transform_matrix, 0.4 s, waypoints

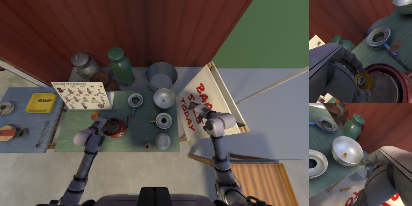R 400 -279 284, 0 0 -100, 87 50 0, 96, tips 15 -12 123, 26 105 124, 5 106 125, -16 106 122, -40 102 103. L 340 349 212, 0 1 -100, -99 15 1, 32, tips 15 -23 124, 23 -71 125, 5 -70 125, -12 -42 57, -28 -40 51. Base. Head 0 69. Camera 216 0 987, 36 0 -93, 0 -100 0
right matrix: -0.501 0.866 -0.002 0.400 0.866 0.501 0.001 -0.279 0.001 -0.001 -1.000 0.284; gripper: 0.096; thumb: 0.015 -0.012 0.123; index: 0.026 0.105 0.124; middle: 0.005 0.106 0.125; ring: -0.016 0.106 0.122; little: -0.040 0.102 0.103
left matrix: -0.146 -0.989 -0.003 0.340 -0.989 0.145 0.012 0.349 -0.012 0.005 -1.000 0.212; gripper: 0.032; thumb: 0.015 -0.023 0.124; index: 0.023 -0.071 0.125; middle: 0.005 -0.070 0.125; ring: -0.012 -0.042 0.057; little: -0.028 -0.040 0.051
base: 0.000 0.000 0.000
head: 0.000 1.200

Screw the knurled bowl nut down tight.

right matrix: -0.500 0.866 -0.001 0.400 0.866 0.500 -0.001 -0.280 0.000 -0.001 -1.000 0.285
left matrix: -0.853 -0.522 -0.002 0.340 -0.522 0.853 0.008 0.347 -0.002 0.008 -1.000 0.211; gripper: 0.018; thumb: 0.018 -0.052 0.115; index: 0.022 -0.056 0.122; middle: 0.005 -0.057 0.120; ring: -0.012 -0.043 0.056
head: -0.002 1.200
